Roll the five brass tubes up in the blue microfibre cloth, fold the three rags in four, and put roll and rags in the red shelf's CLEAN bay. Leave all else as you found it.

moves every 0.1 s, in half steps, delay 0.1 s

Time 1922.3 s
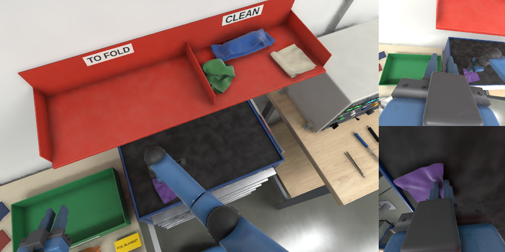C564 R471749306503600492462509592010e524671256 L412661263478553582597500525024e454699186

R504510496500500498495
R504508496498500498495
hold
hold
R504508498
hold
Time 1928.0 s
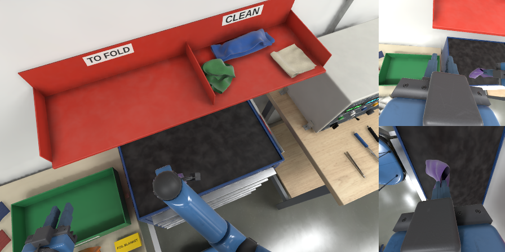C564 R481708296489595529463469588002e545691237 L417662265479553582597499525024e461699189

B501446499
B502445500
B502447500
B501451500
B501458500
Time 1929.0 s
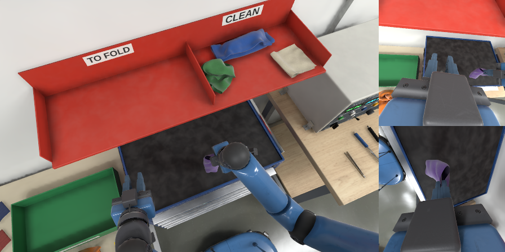C564 R525708316488595528464469588002e586691255 L461661286478553582597501525024e501699207

hold
hold
hold
hold
hold
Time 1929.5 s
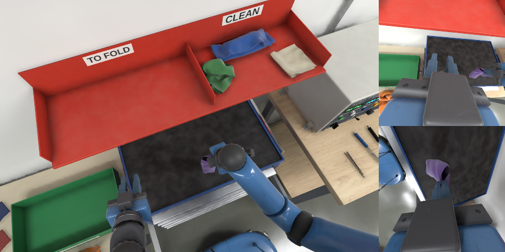C564 R523708315488595529463469588002e585691255 L459662285479553582597500525024e501699207

hold
hold
hold
hold
hold
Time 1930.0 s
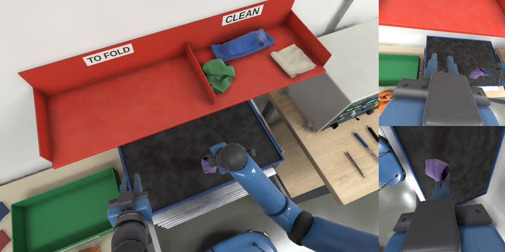C564 R523708315488595529463469588002e585691255 L459662285479553582597500525024e501699207

hold
hold
hold
hold
hold
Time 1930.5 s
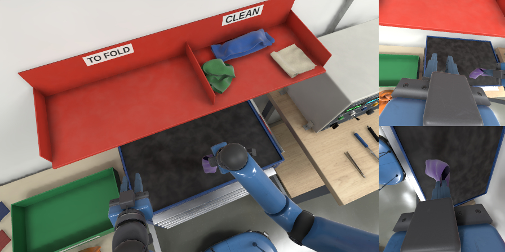C564 R524708315488595529464469588002e585691255 L459662285479553582597500525024e501699207

hold
hold
hold
R509486505504500502500
R517472511510500505500
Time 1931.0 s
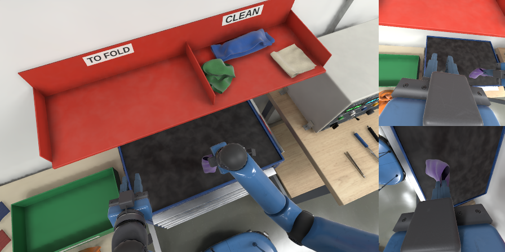C564 R524708315488595529463469588002e585691255 L459662285479553582597500525024e501699207

R527458516517500507500
R534448519521500508500
R536444519521500508500
R536446519521500508500
R534446521523500508500
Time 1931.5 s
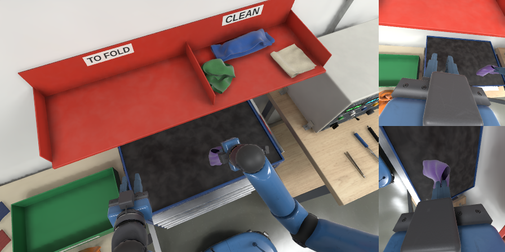C564 R531696319482589543466453582002e590694254 L459662285479553582597500525024e501699207

R534444521523500508500
R534444521521500508500
R536444521521500508500
R536444523519500506500
R534446525515500507500
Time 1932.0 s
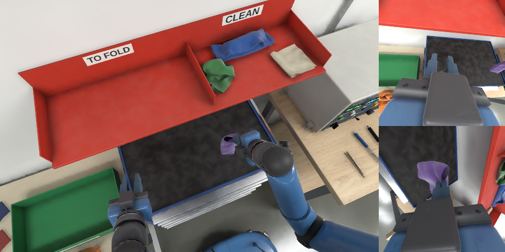C564 R541681325475576560470435570002e594695253 L459662285479553582597500525024e501699207

R532446525512500505500
R535448527512502505500
R533448527512502505500
R533446527512500505500
R535446527512500505500
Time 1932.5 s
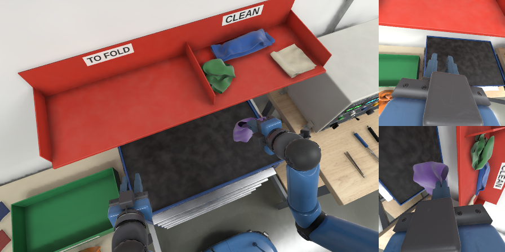C564 R550666332471566569474425561002e595694258 L459662285479553582597500525024e501699207

R534446525512500505500
R535446527512500505500
R531446529510500505500
R527448534508500503500
R521450536
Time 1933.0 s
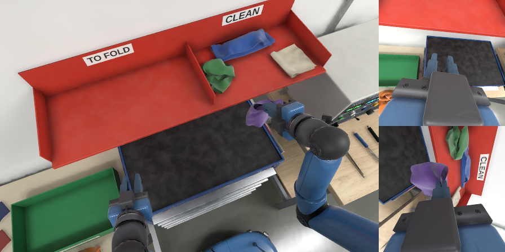C564 R559651340468557576478418552002e596690268 L459662285479553582597500525024e501699207

R519450538502500500500
R520450540
R520450540502500502500
R518452541
R514458543500500500500
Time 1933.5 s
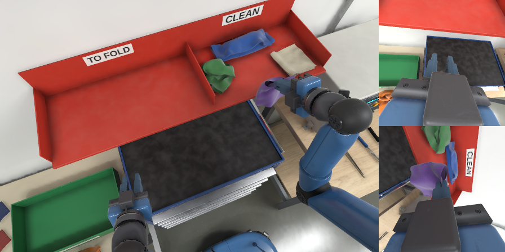C564 R565637351468554577479416550002e595680282 L459662285479553582597500525024e501699207

R506464546496502496500
R496476551487502493500
R489486555481500492500
R485490558477500492500
R485492560477500492500
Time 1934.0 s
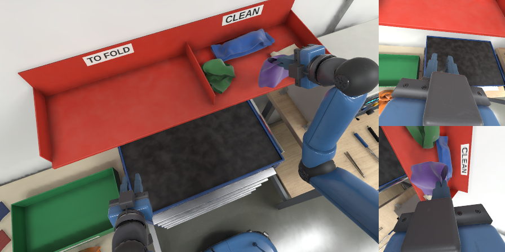C564 R566629365470562572476422557002e594666296 L459662285479553582597500525024e501699207

R485492560479500492500
R485494558479500492500
R483500554477500490500
R481506552475500490500
R477508552475500490500
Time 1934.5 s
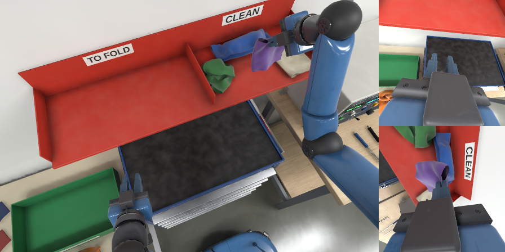C564 R561628382477579556469439573002e591647306 L459662285479553582597500525024e501699207

R477510552477500490500
R482508544481500492500
R487506531487500493500
R493502517494500497500
hold
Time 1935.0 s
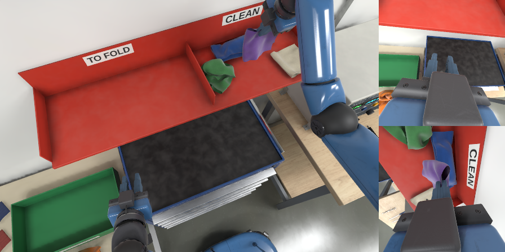C564 R556630394484591538465458584002e588624312 L459662285479553582597500525024e501699207

hold
hold
hold
hold
hold
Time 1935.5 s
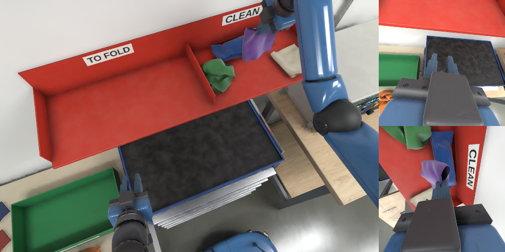C564 R556630395484591538465459584002e588623312 L459662285479553582597500525024e501699207

hold
hold
hold
hold
hold
hold
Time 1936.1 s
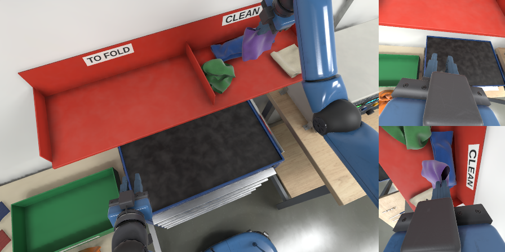C564 R555630395484591538465459584002e588623312 L459662285479553582597500525024e501699207

R503500492504500502500
R509498483508500503500
R512496475510500505500
R515496469515500507500
R517498466517500507500
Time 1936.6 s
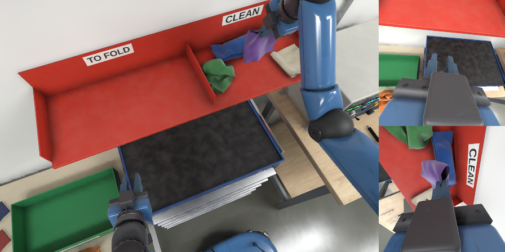C564 R557630391481588544466452581002e589631311 L459662285479553582597500525024e501699207

R517498468517500507500
R515498469515500507500
R513500467515500507500
R513504467512500505500
R513508467510500505500
